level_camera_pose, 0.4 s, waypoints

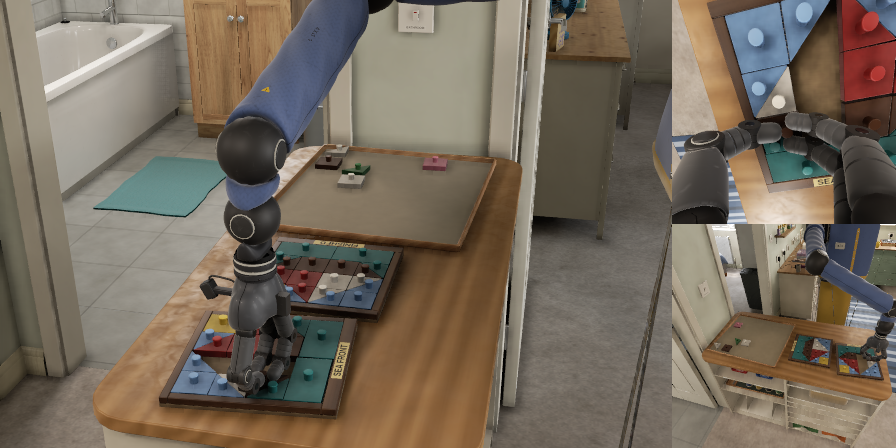R -123 753 1098, 0 100 -1, 39 1 92, 2, tips 0 -14 158, 15 10 160, -15 10 160. Base. Camera 777, -1 42 91, 100 2 0
R469688525500600499539501592002t500500500i500500500m500500500 B500500500

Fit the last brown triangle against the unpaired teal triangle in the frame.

R469689524499600499539501592000t500502499i500498499m500499499
